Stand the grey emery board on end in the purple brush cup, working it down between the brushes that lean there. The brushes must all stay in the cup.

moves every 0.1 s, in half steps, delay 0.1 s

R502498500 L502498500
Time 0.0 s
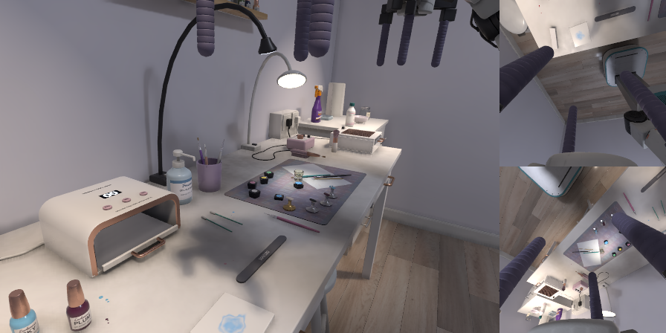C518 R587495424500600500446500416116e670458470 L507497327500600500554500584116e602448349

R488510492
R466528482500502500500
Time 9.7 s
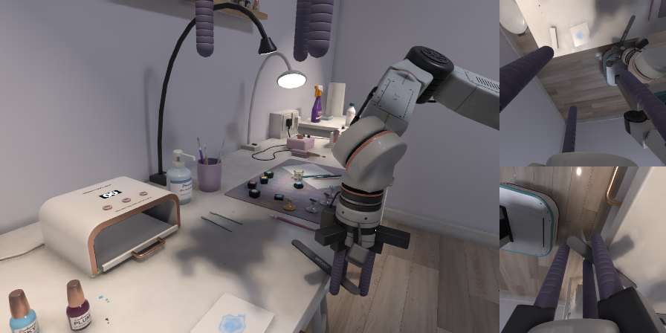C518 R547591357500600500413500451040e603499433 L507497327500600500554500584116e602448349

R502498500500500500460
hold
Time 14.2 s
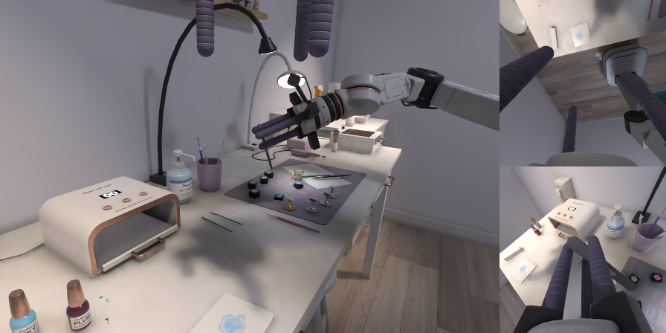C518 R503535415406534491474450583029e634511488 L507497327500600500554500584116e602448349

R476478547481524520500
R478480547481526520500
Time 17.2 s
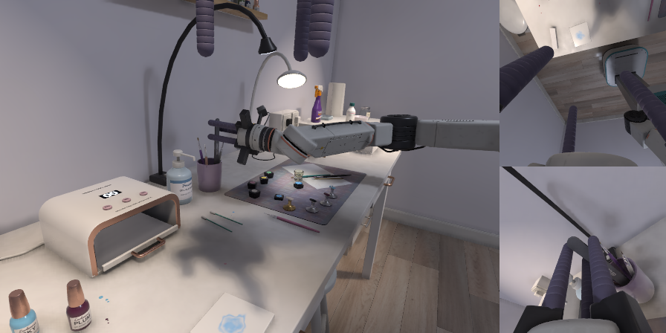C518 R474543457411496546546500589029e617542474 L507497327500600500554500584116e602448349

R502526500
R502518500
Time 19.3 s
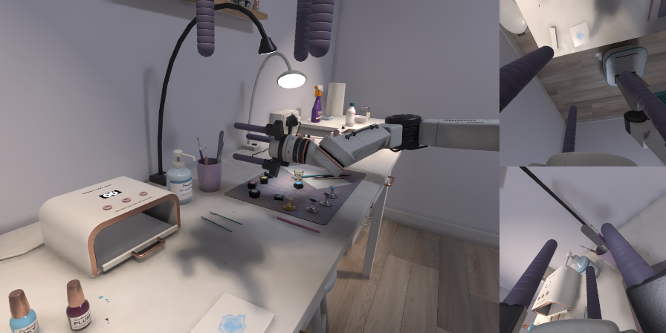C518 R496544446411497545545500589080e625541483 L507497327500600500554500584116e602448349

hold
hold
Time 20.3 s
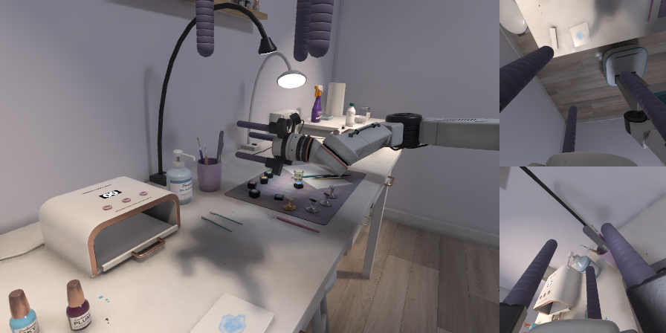C518 R496543446411497545545500589080e625541483 L507497327500600500554500584116e602448349

done
